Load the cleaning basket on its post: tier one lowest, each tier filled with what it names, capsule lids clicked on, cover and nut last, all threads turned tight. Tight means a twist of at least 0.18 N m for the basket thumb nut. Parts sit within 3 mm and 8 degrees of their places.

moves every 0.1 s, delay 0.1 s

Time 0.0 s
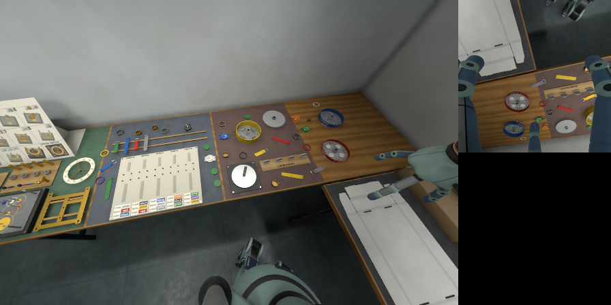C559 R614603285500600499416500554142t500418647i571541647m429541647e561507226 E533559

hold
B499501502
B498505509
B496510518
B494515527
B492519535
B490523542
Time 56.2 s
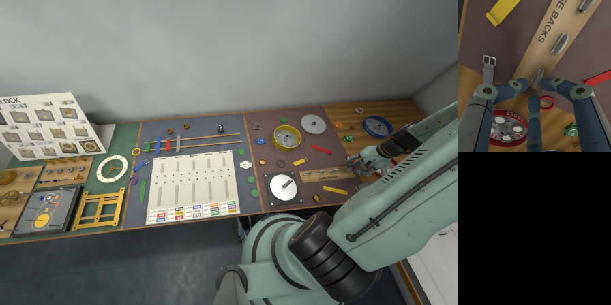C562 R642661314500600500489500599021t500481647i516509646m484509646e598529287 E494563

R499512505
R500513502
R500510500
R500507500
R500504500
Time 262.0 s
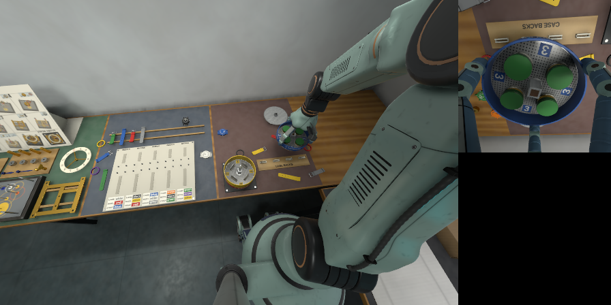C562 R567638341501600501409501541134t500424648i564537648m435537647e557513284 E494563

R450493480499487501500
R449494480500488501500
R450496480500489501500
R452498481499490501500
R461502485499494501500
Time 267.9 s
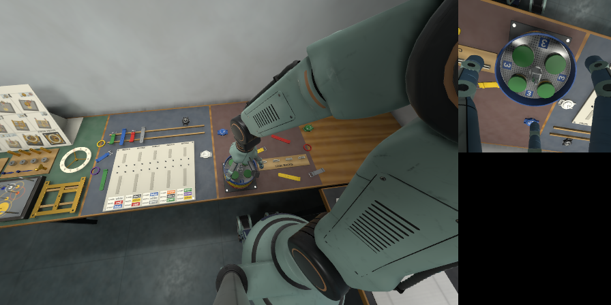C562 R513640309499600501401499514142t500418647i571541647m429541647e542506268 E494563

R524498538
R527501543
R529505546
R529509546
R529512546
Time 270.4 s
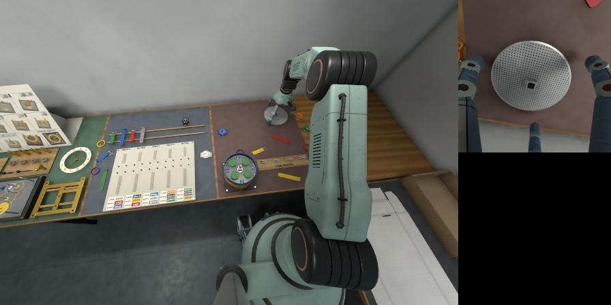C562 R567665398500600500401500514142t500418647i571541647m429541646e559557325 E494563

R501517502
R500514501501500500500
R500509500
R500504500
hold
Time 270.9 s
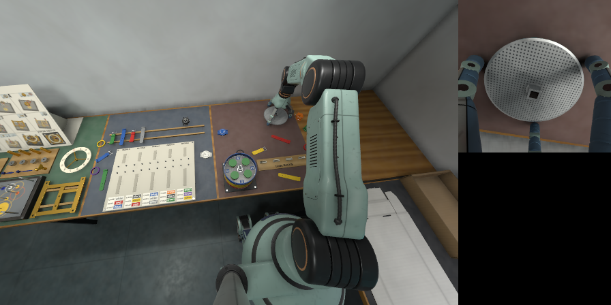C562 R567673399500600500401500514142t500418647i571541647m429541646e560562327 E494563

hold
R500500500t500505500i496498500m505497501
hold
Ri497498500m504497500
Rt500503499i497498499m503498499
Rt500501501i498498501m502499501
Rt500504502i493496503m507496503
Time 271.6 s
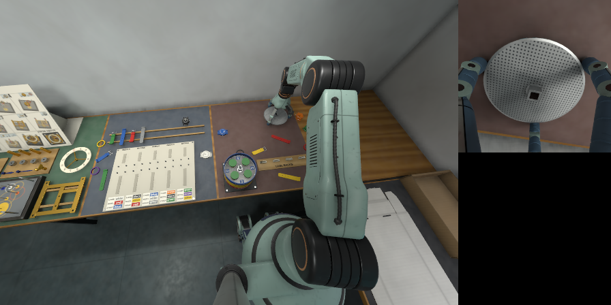C562 R567673399500600500401500514138t500423647i566538647m434538647e560563327 E494563

Rt500506502i492495503m509495503
Rt500507501i491495502m509494502
hold
hold
Rt500507502
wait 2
R500494500
R499487499
R496480493
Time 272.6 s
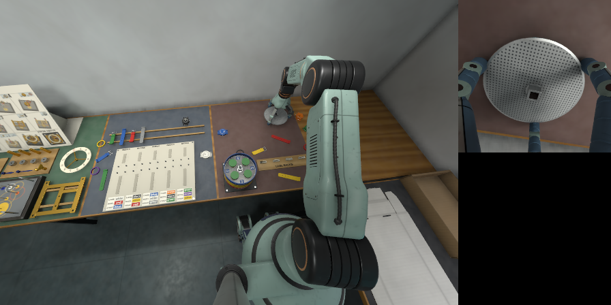C563 R567672399500600500401500514135t500423647i565537647m435538647e560562327 E494563

R492475486
R485474476
R479475466
R475478461
R475480459
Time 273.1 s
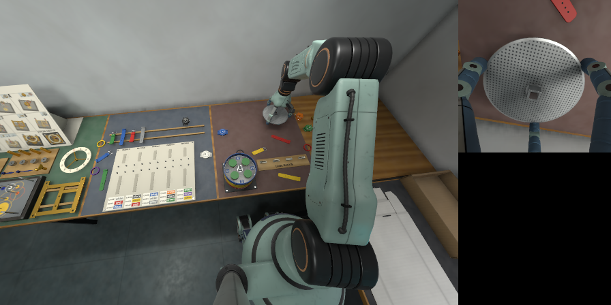C562 R561660389500600501401500514135t500423647i565537647m435538647e556546319 E494563

R474482458
R474483457
R473484457
R473485457
R473485457
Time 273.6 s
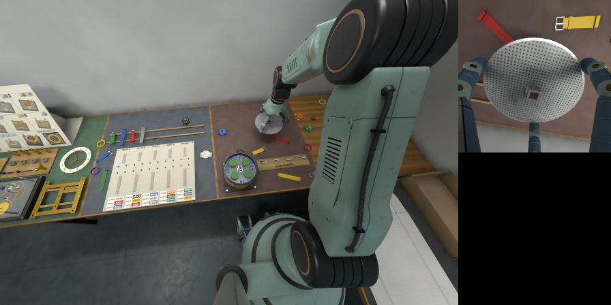C562 R547650366500600501401500514135t500423647i565537647m435538647e549527304 E494563

R474486457
R473486457
R473486457
R473486458
R473486457
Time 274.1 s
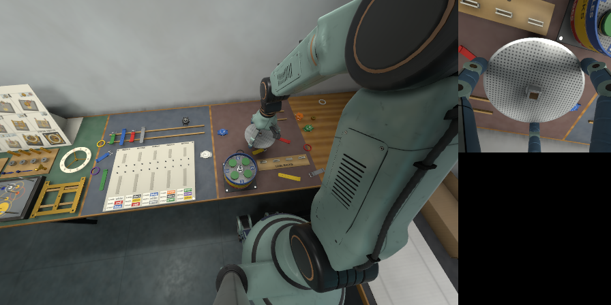C562 R533643343500600501401500514135t500423647i565537647m435538647e544514286 E494563

R473490456
R472495456
R472499457
R474501459
R479501467499501501500
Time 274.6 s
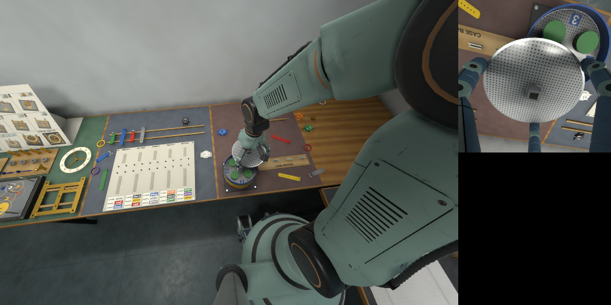C562 R519639319501600501401500514135t500423647i565537647m435538647e543507271 E494563

R485501476
R492500488
R497500497
Ri493495502m508494503
hold
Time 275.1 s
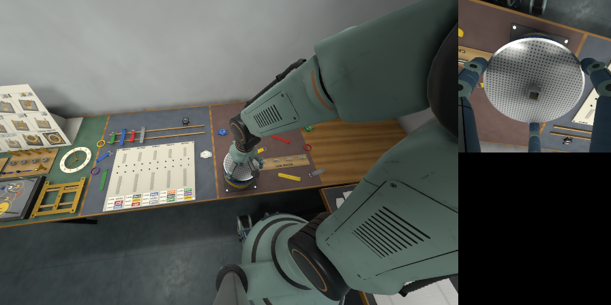C562 R512639308500600501401500515135t500423647i565537647m435538647e542506266 E494563

R500501500
R500505500
R499509500501500500500
R499510500
R499511500
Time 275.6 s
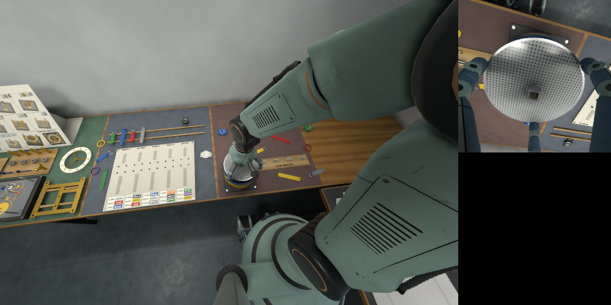C562 R512641308500600501401500515135t500423647i565537647m434537647e541507268 E494563

R500511500
R500511500
R500511500
R500510500t500505502i495497502m506496502
R500506500t500502501i498499501m502499501
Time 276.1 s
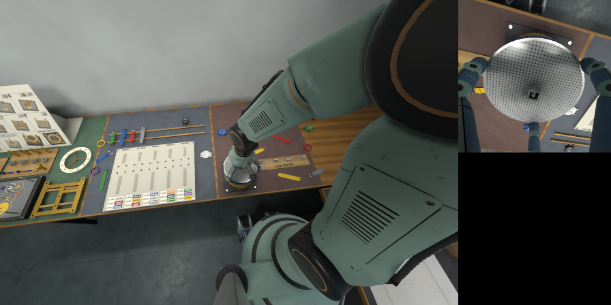C562 R512647308500600501401500515135t500423647i565537647m434537648e538509273 E494563

Rt500499500i501501500m499501500
Rt500497500i503502500m497502500
Rt500496500i503502500
hold
Ri502501500m499501500
Rm498501500
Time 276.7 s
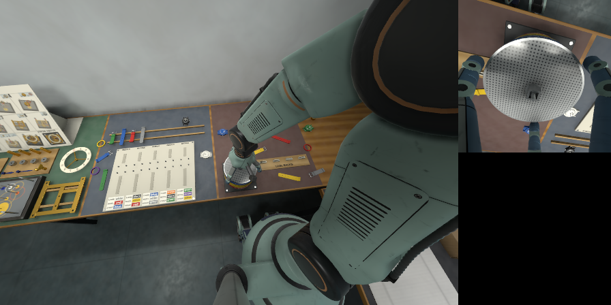C562 R512649308500600501401500515142t500418647i571540647m429540647e537510274 E494563

Ri501501500
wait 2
R500488500499500500500m500500499
R501477501t500506499i495497499m505498499
R506477504499501500500t500512499i490494499m510495499
R512482509t500511499i491495499m510495499
R523489518500502500500t500509500i490495500m510494500
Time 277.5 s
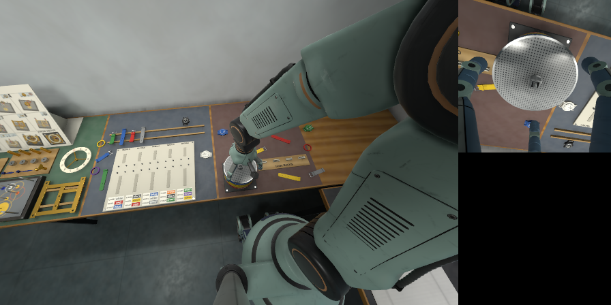C562 R513642309500600500401500515134t500425647i565537647m435538647e541507269 E494563

R532495525t500507500i489494500m510494500
R531499524500502499500t500505500i489494500m511494500
R526500520500502499500t500505500i490494500m510494500
R524500518500502499500t500506500i490494500m510494500
R524500517500502499500t500508500i490494500m511494500
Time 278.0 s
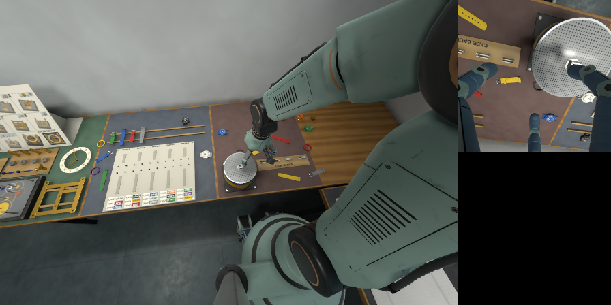C562 R527638319500600500402500519102t500437647i549529647m451528647e545507270 E494563

R523501518501502500500t500509500i490494500m510494500
R523503518501503500500t500509500i490494500m510494500
R523505518500503499500t500509500i490494500m510494500
R523505517500502499500t500509500i490494500m510494500
R523505517500502499500t500512500i489494500m511494500
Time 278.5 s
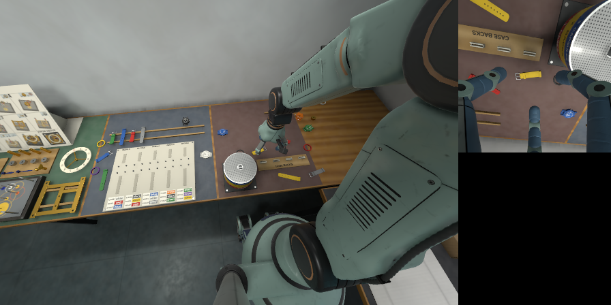C562 R539640329500600500403500523070t500450647i534520647m466520647e547509276 E494563

R523505517500502499500t500512500i491494500m509495500
R522505517501502500500t500512500i495497500m505497500
R522505518501503500500t500512500i497498500m503498500
R523505517500503499500t500502499i497498499m503498499
R523505517500503499500t500504498i492496497m508496497
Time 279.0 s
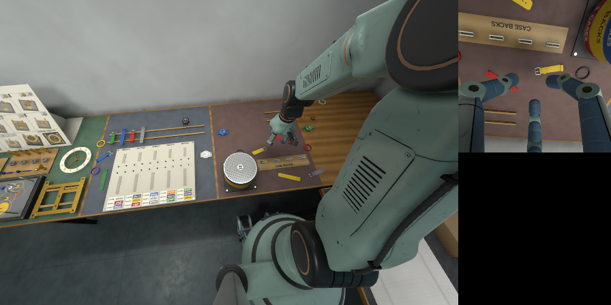C562 R551642339500600500404500527040t500468647i523513647m477513647e551513284 E494563

R523506517t500502500i499500500m501499500
R522506517501502500500t500506500i497498499m503498499
R522506517501503500500t500507499i495497498m505497498
R523506517500503500500t500499500i501501500m498501500
R523506517500503500500t500500501i504503502m495503502
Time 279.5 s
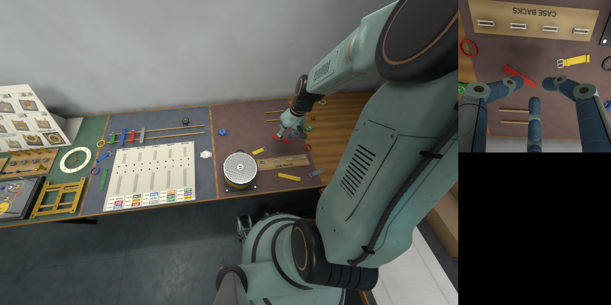C562 R564645348500600500405500532027t500475646i517510645m483510645e556517292 E494563

R522506517
R522507517500502499500
R523507518500503499500
R522507517501503500500i501500500
R522507517501502500500
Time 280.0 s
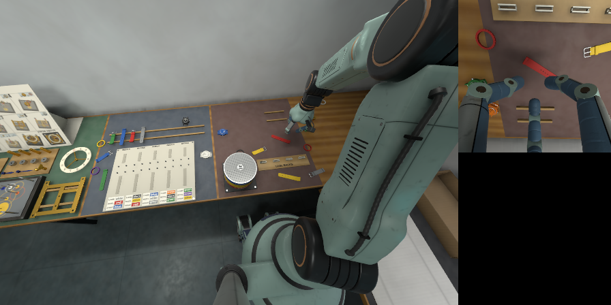C562 R576649358500600499407500536034t500475647i521513647m478512647e562524300 E494563

R523507517500502499500
R522507517500503499500
R522507517
R522507517501502500500
R522507516500503500500
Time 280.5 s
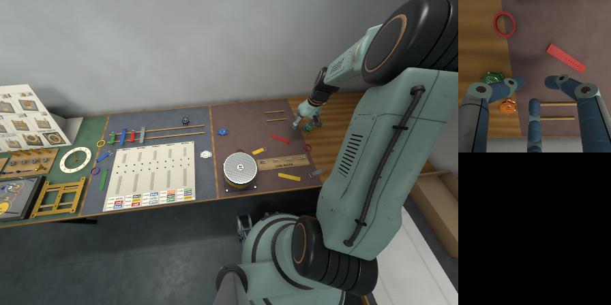C562 R588653367500600500409500540034t500475647i522512647m478512647e568531307 E494563

R523507517
R522508517501502500500
R522508517501502500500
R522508516500502500500
R522508517500502499500
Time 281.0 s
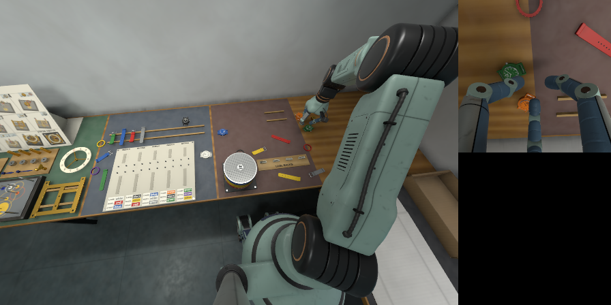C562 R600657377500600500410500544034t500475647i522512647m478512647e575541313 E494563

R521509516501502499500
R521510516
R521510516500501500500
R520510515500502500500
R516509512
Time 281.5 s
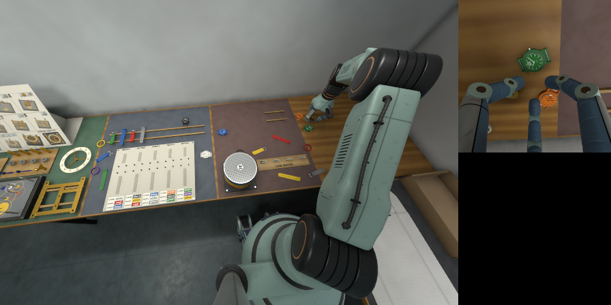C562 R612662386500600500412500547034t500475647i522512647m478512647e582554319 E494563

R512508510
R510508508
R509508506
R505504504
R502501501
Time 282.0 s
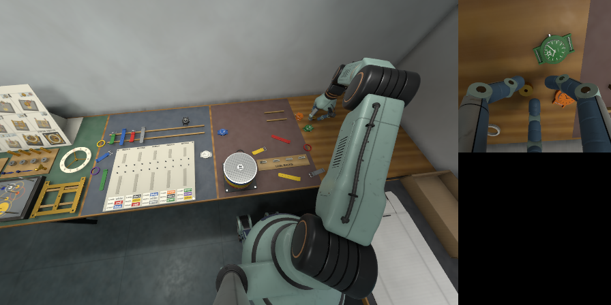C562 R619666391500600500412500548034t500475647i522512647m478513647e586564322 E494563

R500500500
hold
R500500501500498500500
R503501504500484500500
R505502507500468500500
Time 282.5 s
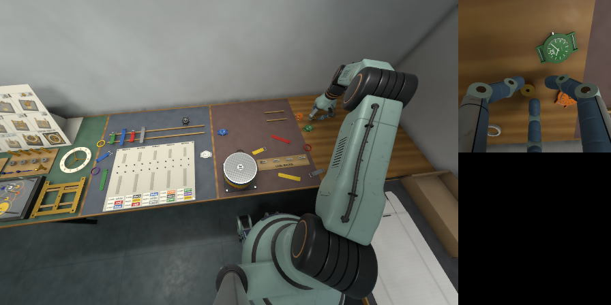C562 R619667391500600500412500547034t500475647i522512647m478513647e586564322 E494563

R506503508500461500500
R505504508500461499500
R503510505500471499500
R502514503500483500500
R501514502500492500500
